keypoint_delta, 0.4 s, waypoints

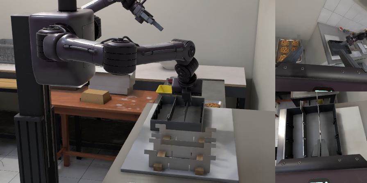R 198 476 1432, 12 83 54, 98 0 -21, 1. L 91 231 1925, 64 50 -58, -45 -38 -81, 110. Base. Camera 554, 0 29 96, 100 0 0

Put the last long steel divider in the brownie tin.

R500510497504499502496499504 L500500500500500501500500501 B500500500
